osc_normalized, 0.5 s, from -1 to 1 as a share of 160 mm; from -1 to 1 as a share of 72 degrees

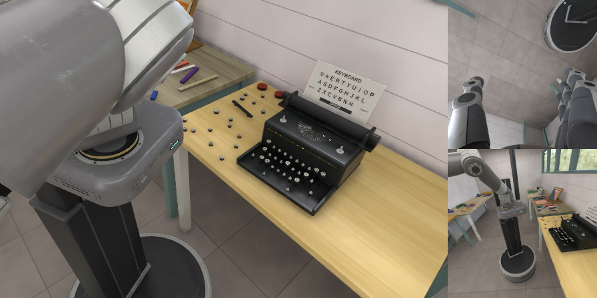R 276 -569 330, 0 0 -100, 0 100 0, 152, tips 0 -92 176, 30 90 178, 0 90 178, -30 90 178. Base. Camera 469 -360 784, -27 69 -67, 91 40 5

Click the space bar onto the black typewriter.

[0.000, 0.000, 0.000, 0.000, 0.000, 0.000, -1.00, 0.000, 0.000, 0.000, 0.000, 0.000, 0.000, 0.000, 0.000, 0.000, 0.000, 0.000, 0.000, 0.000, 0.000, 0.245]
